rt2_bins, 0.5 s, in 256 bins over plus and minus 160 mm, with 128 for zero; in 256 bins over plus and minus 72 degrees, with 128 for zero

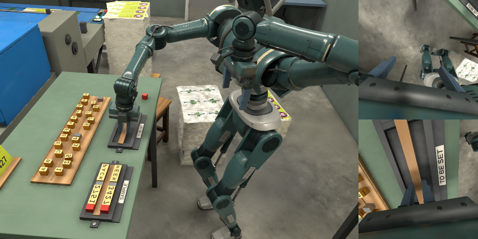R 544 23 904, 8 -3 -100, -94 34 -9, 19. L 223 273 1192, 0 0 -100, 0 -100 0, 110. Base. Camera 588 894 1639, -24 -75 -62, -96 27 4

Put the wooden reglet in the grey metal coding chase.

0 128 127 125 131 135 128 225 128 128 128 128 128 128 0 128 128 128
